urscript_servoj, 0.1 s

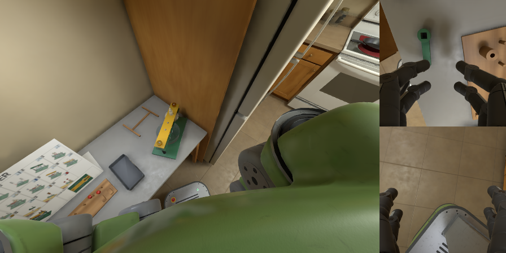R joints 0 -13 -13 19 133 26 83, -172 -260 566, -40 -25 -88, -64 76 8, 126, tips 18 -74 147, 18 74 147, -18 74 147, -18 -74 147. L joints 87 -34 63 76 131 134 -118, 98 521 944, 1 0 -100, 95 32 1, 37, tips 18 26 147, 18 -27 147, -18 -26 147, -18 26 147. Torso joints 831. Base. Head -20 60. Camera 92 -22 1661, 47 -17 -87, -34 -94 0
servoj([-0.0005, -0.2338, -0.2191, 0.3363, 2.3296, 0.4600, 1.4426]) # right
rq_move(0) # right
set_thumb([0.018, -0.074, 0.147]) # right
set_index([0.018, 0.074, 0.147]) # right
set_middle([-0.018, 0.074, 0.147]) # right
set_ring([-0.018, -0.074, 0.147]) # right
servoj([1.5257, -0.5908, 1.1078, 1.3248, 2.2883, 2.3402, -2.0599]) # left
rq_move(180) # left
set_thumb([0.018, 0.026, 0.147]) # left
set_index([0.018, -0.027, 0.147]) # left
set_middle([-0.018, -0.026, 0.147]) # left
set_ring([-0.018, 0.026, 0.147]) # left
set_torso([0.831])
set_base([0.000, 0.000, 0.0000])
set_head([-0.3483, 1.0482])

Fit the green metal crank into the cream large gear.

servoj([1.6354, -0.5072, 1.0759, 1.2504, 2.3079, 2.2962, -2.1115]) # left
set_thumb([0.018, 0.026, 0.146]) # left
